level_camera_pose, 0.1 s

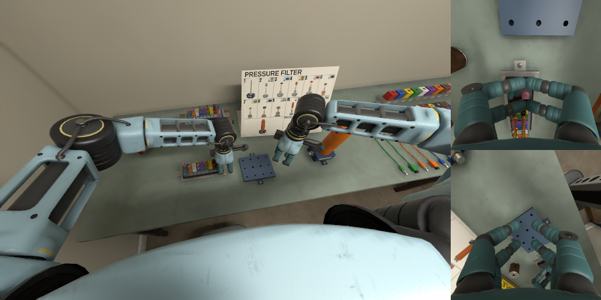R 206 487 273, 0 100 -1, -41 0 -91, 17, tips 19 -17 131, 19 16 131, -19 17 131, -19 -17 131. L -7 573 280, 0 100 0, 17 0 -99, 0, tips 19 6 109, 19 -7 109, -19 -6 107, -19 6 107. Base. Head -11 58. Camera 623, 0 85 53, 100 0 0
R551622318500600499459500409017t500500500i500500500m500500500r500500500 L498643320500600500517500401000t500500500i500500500m500500500r500500500 B500500500 E500500

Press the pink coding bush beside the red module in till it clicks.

L498647320500600500517500401001t500499499i500501499m500500501r500500501
